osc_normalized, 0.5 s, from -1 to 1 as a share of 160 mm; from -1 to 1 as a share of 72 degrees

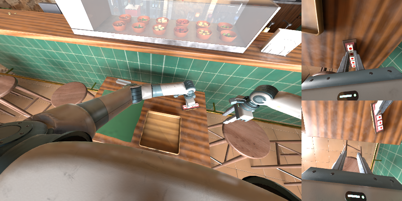R 475 -400 932, 0 0 -100, 100 -3 0, 44. L 591 -195 819, 12 -28 -95, 92 39 0, 19. Base. Camera 123 12 1544, 52 12 -85, 23 -97 0

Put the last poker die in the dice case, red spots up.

[0.000, 0.000, 0.000, 0.000, 0.000, 0.000, 0.32, -0.005, 0.002, -0.001, -0.006, 0.000, 0.000, 0.52, 0.000, 0.000, 0.000]
